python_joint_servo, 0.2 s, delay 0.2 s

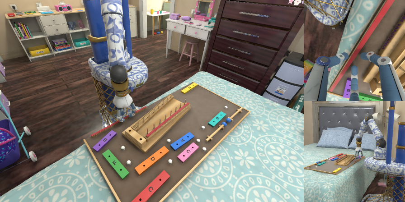R joints 27 31 -2 120 3 29 -31, 402 -189 43, 0 1 -100, 100 -1 0, 36, tips 0 -26 147, 22 13 146, -22 13 146. Torso joints 416. Base. Camera 900 -440 597, -58 51 -64, 65 76 1
arm.servo_j([0.478, 0.542, -0.037, 2.100, 0.050, 0.507, -0.543])
arm.gripper.move(0.036)
arm.move_thumb(0.000, -0.026, 0.147)
arm.move_index(0.022, 0.013, 0.146)
arm.move_middle(-0.022, 0.013, 0.146)
torso.move(0.416)
base.move(0.000, 0.000, 0.000)

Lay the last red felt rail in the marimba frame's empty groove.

arm.servo_j([0.479, 0.570, -0.036, 2.106, 0.054, 0.466, -0.539])
arm.move_middle(-0.023, 0.013, 0.146)
